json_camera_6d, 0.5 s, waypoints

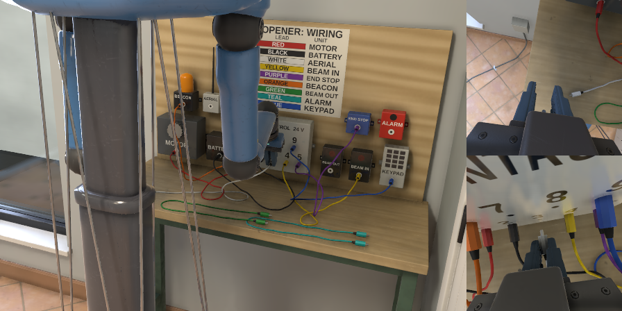R 135 19 1711, 13 71 69, 94 15 -32, 13. L -394 -63 1663, 10 75 65, 94 14 -31, 27. Base. Camera 699, 3 -94 -34
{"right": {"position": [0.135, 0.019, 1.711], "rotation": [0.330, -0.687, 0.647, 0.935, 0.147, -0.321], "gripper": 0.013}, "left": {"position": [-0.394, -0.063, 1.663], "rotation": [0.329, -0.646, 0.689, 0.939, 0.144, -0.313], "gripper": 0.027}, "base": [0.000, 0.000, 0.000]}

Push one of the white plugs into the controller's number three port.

{"right": {"position": [0.135, 0.020, 1.715], "rotation": [0.330, -0.687, 0.647, 0.936, 0.147, -0.321], "gripper": 0.000}, "left": {"position": [-0.394, -0.063, 1.663], "rotation": [0.329, -0.646, 0.689, 0.939, 0.144, -0.313], "gripper": 0.027}, "base": [0.000, 0.000, 0.000]}
